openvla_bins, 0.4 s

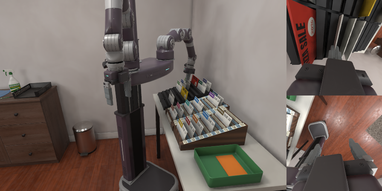R -101 10 739, 5 93 36, -64 31 -70, 94. L 426 -147 1689, -13 93 35, -99 -9 -11, 2. Base. Camera 671, -5 -93 -37

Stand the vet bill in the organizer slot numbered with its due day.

128 128 128 128 128 128 255 130 110 121 128 128 128 0 128 128 128
